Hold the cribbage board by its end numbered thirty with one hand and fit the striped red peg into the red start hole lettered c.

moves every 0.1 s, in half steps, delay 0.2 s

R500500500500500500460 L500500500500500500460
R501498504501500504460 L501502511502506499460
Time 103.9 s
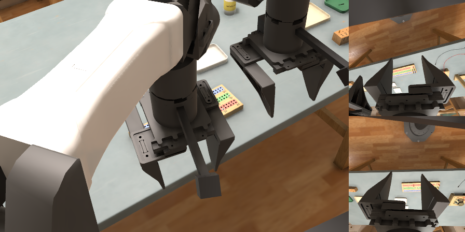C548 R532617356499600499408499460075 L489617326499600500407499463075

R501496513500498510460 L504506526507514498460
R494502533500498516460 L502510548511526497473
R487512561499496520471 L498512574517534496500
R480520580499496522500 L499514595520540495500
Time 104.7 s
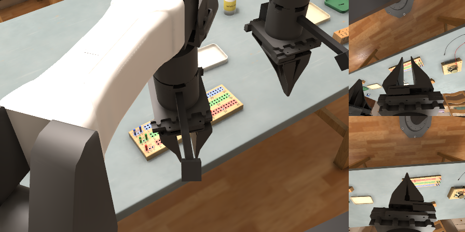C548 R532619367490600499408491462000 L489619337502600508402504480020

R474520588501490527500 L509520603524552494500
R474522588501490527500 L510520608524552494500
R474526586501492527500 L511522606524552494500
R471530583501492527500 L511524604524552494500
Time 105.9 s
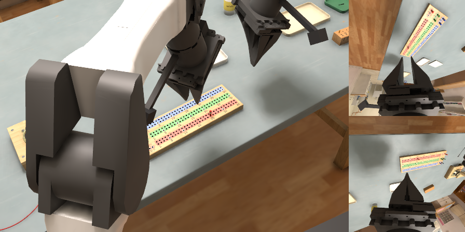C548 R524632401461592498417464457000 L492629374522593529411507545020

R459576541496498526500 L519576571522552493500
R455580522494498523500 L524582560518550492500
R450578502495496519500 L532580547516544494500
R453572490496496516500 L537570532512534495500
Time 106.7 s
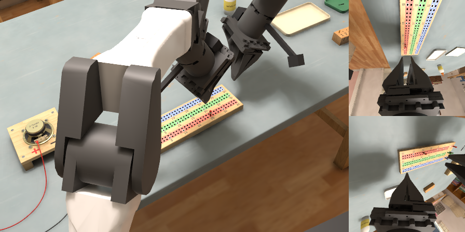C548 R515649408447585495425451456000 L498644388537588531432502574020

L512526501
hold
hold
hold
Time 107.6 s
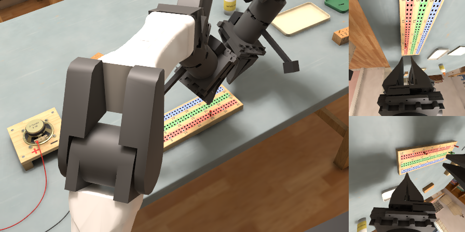C548 R513652408445584496426450455000 L500646389538587532433502574020

R481544495512490511500 L528560511491496494500
R483536502 L522568501489498495500
R487530503509494506500 L516570496489498495500
R501546496505496497500 L513562499
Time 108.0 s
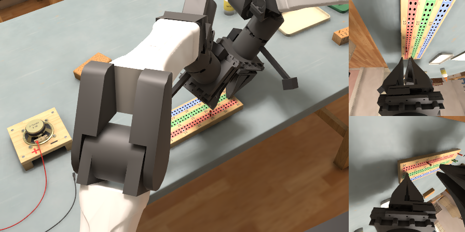C548 R513659404444583495428449453000 L502653390538588529432506573020

R516564492501496488500 L512552501
R531582485499498479500 L512538503
R540596479497498472500 L510532502
R543596478
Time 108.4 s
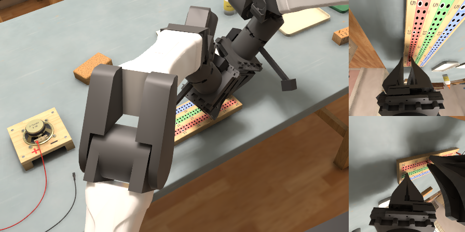C548 R512659404442581495430447452000 L503659390539588526431508572020

R543596478
hold
hold
hold
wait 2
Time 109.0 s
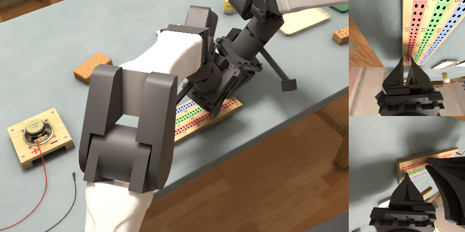C548 R512660404442581495430447452000 L503659391539587528431507572020

L495530486493498504500
L485528484492496508500
L483526485491494510500
hold
L487526484492496508500
L491524485
hold
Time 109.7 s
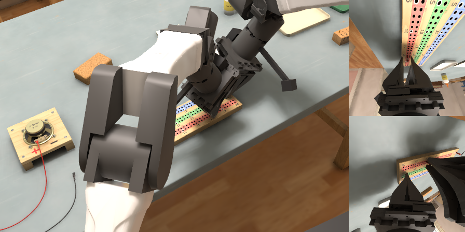C548 R512660404442581495430447452000 L502659391537588529430506572020

hold
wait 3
L495522486493498504480
hold
hold
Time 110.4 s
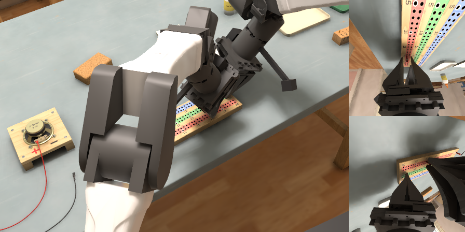C548 R512660404442581495430447452000 L502660391536589529430505571020

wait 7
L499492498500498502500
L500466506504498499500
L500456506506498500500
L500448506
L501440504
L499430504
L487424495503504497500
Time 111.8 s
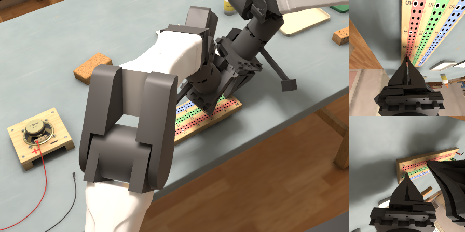C548 R512660404442581495430447452000 L502659391536589529430505571003

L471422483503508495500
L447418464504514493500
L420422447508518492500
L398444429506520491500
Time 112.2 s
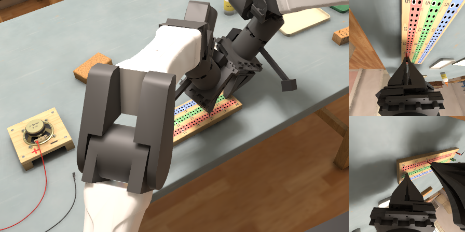C548 R512660404442581495430447452000 L500655391537588529431506572004

L391464425508524492500
L398478429511526490500
L413484437513528491500
L436488451513526491500
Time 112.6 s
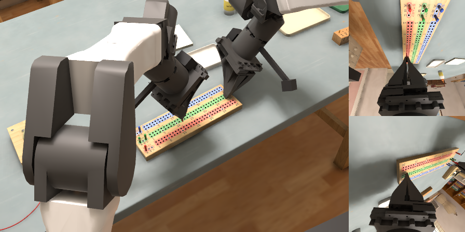C548 R512660404442581495430447452000 L484649379540588525435508575003

L456492470512524493500
L472516489509518498500
L480540497503512505500
L487546501500508508500
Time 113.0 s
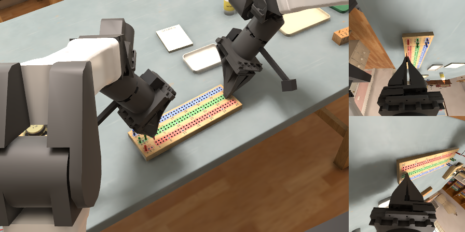C548 R512660404442581495430447452000 L472650370544587522441510581003

L491546504
hold
hold
L494524499
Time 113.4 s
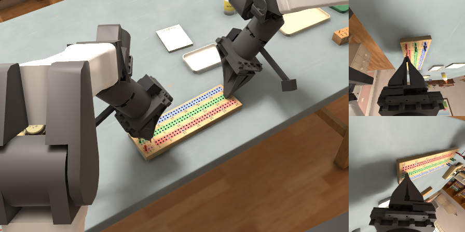C548 R512660404442581495430447452000 L471653371544587522444507583003

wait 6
L502524499498502500500
L509526498497502495500
L511530499
L511532497496504493500
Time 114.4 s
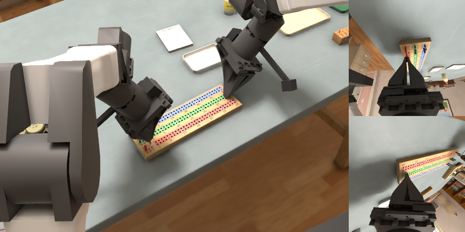C548 R512660404442581495430447452000 L471654371543587522444507583003

hold
L508526494495502495500
hold
hold
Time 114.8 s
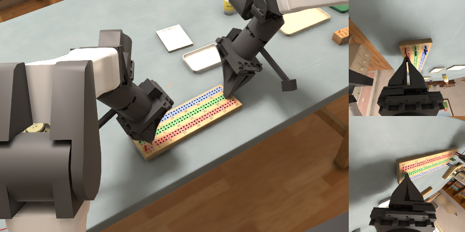C548 R512660404442581495430447452000 L471656371545587521445508583003

hold
hold
L505518495
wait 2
L503526488492502498500
L502532482490502500500
L499540481487502501500
L497542481487500503500
L496538484491500504500
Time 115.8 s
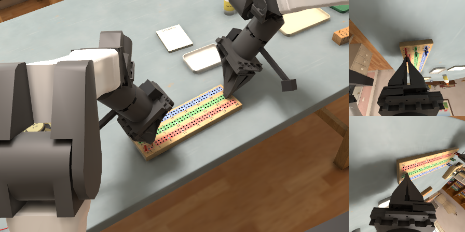C548 R512660404442581495430447452000 L471657371545587520445509583003

L494538490493500504500
L494538499497500503500
L494536507499500504500
L494536515503500503500
L493534519505500503500
L493534521
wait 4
L492502517
L493474511
L508464502506500500500
L523460491505500495500
L527456484504500493500
L526460478500500492500
L517490482497500497500
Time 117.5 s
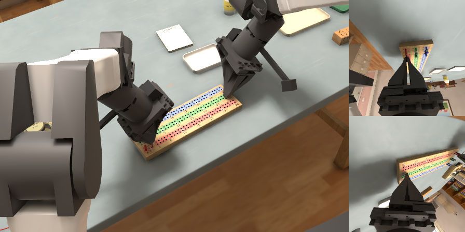C548 R512660404442581495430447452000 L471656371545587521445509583003

L505520487493498502500
L499532489493498504500
L496534493
L498532493495498505500
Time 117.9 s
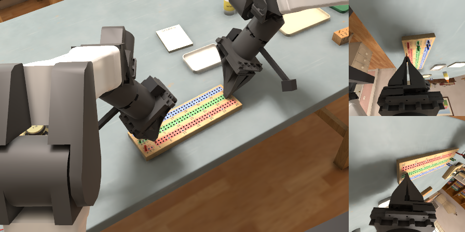C548 R512660404442581495430447452000 L473653370546586522445508583003

L498532493
hold
L500524494
hold
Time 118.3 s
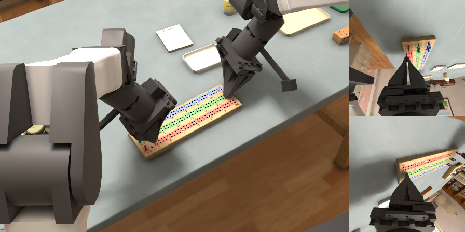C548 R512660404442581495430447452000 L473654370545587521445508583003

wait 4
L497526497495498505500
L492530498496496507500
L490534500
L490532500496496507500
L492530498
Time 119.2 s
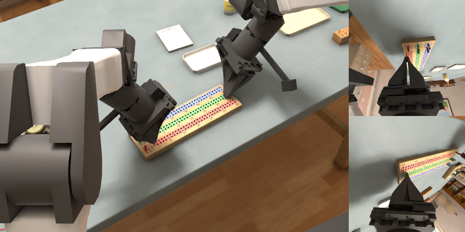C548 R512660404442581495430447452000 L473655370544587521444508583003

L495528497
hold
hold
hold
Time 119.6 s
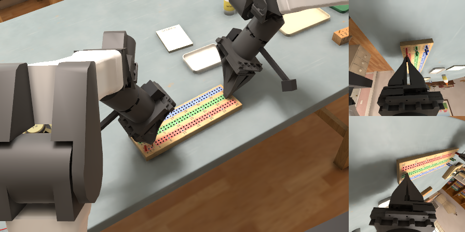C548 R512660404442581495430447452000 L472656371542588522443506582003

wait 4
L500524494
L500528494493498502500
L498534493
L496538491491498504500
L495534495493498504500
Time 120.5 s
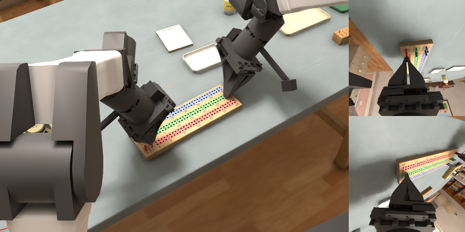C548 R512660404442581495430447452000 L471657371542588522443506582003

L496530499495498503500
L497526505499498504500
L497524512501498502500
L498524516505498503500
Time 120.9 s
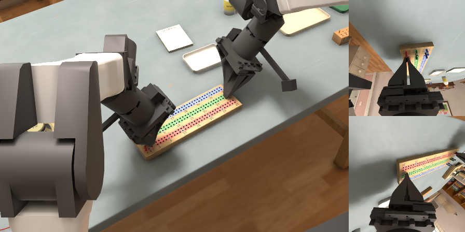C548 R512660404442581495430447452000 L471658371541589522443506582003

L497524522
L497522522507500504500
hold
L497522522
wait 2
L498496516505500503500
L500474510506500501500
L504460499503502495500
L509450488503506488500
L512444484504506484500
hold
L512472486500504490500
L500510492496502499500
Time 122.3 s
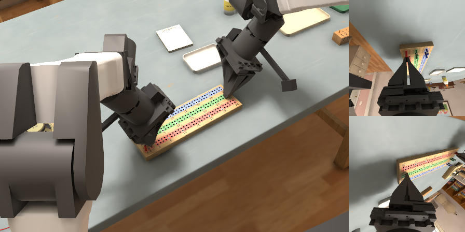C548 R512660404442581495430447452000 L471657371542588522443506582003

L494528492
L492530492495500505500
L492530492
hold
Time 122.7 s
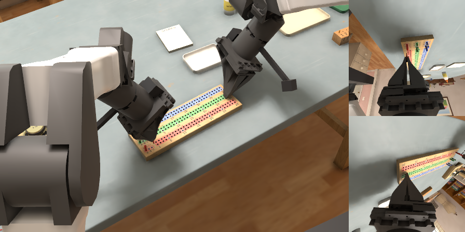C548 R512660404442581495430447452000 L472653371545586523444507583003

hold
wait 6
L493528496
L492530500497500505500
L492532500
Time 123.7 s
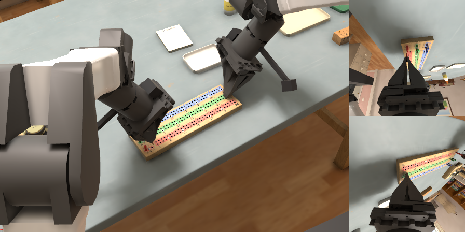C548 R512660404442581495430447452000 L471654370544587522444507583003

L492532500
hold
hold
L494522500
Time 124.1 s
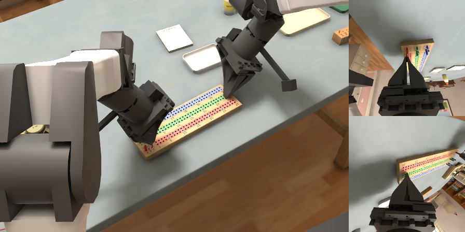C548 R512660404442581495430447452000 L471656370543587522444507582003

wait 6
L495526497
L495532495495502503500
L493540494493500504500
L490544491
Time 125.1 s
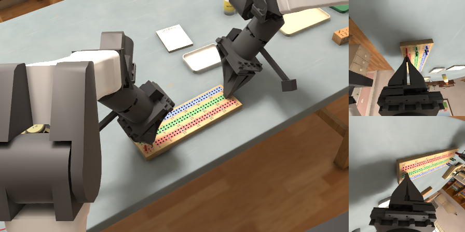C548 R512660404442581495430447452000 L471656371543587522444507582003

L491540496495500505500
L490538500497500505500
L490538506499500506500
L491538512503500505500
L492536517505500505500
L490536522507500506500
hold
L490536522
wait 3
L488502516
L489474510505500503500
L507464498502502499500
L526460486500502492500
L531456483499502489500
L528458486
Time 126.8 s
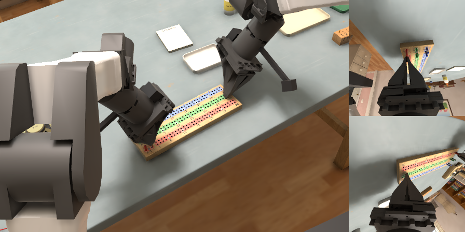C548 R512660404441581495430447452000 L471657371543587522444507582003

L518484492500500494500
L507514498496500499500
L499526498495498503500
L496530499
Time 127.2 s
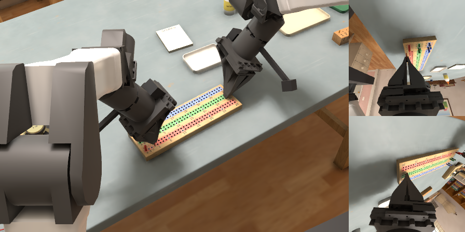C548 R512660404441581495430447452000 L473654370546587521445509583003

hold
hold
hold
hold
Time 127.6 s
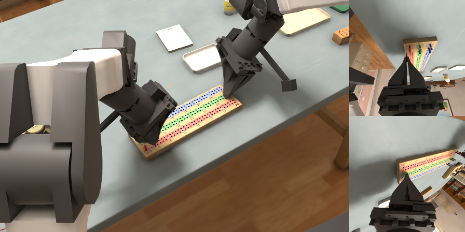C548 R512660404441581495430447452000 L473655370545587520445509583003

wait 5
L494522500499498506500
L489526503498498508500
L486528505498496508500
L487526503498496508500
L489524501
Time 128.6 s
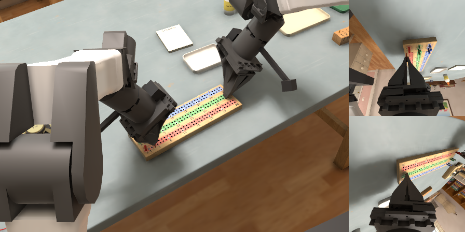C548 R512660404441581495430447452000 L473656370544587521444509583003

L494520500499498506500
hold
hold
L497518497
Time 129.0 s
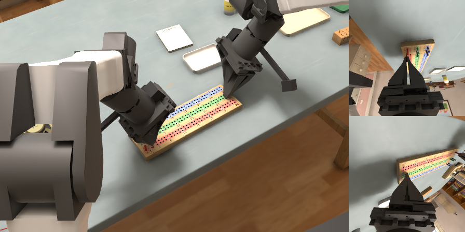C548 R512660404441581495430447452000 L472657371542588522444507582003

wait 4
L497522495
L497526495495498503500
L496532493493498504500
L494536490
L494536492493498504500
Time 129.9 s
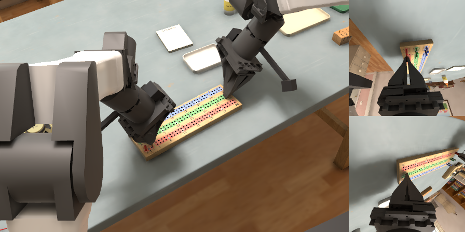C548 R512660404441581495430447452000 L471657371542588522443506582003

L495532497495498505500
L495528503499498504500
L495526511501498504500
L494524515505498503500
